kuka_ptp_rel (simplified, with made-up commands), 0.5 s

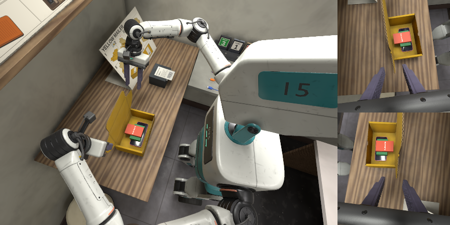R joints 113 50 -98 86 -64 90 -42, 503 -235 209, 3 29 -96, 98 -18 -3, 50. L joints 101 24 -79 68 -73 97 -46, 539 85 223, -4 -29 -96, -100 8 1, 50. Torso joints 340. Base. Camera 309 239 874, 0 -47 -88, -98 -16 9

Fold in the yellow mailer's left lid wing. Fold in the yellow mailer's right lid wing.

R: PTP_REL {A1 -1.65, A2 -0.91, A3 0.06, A4 -2.50, A5 0.37, A6 0.29, A7 -4.09}
L: PTP_REL {A1 -0.56, A2 -0.23, A3 -0.23, A4 0.03, A5 -0.18, A6 -0.41, A7 0.34}
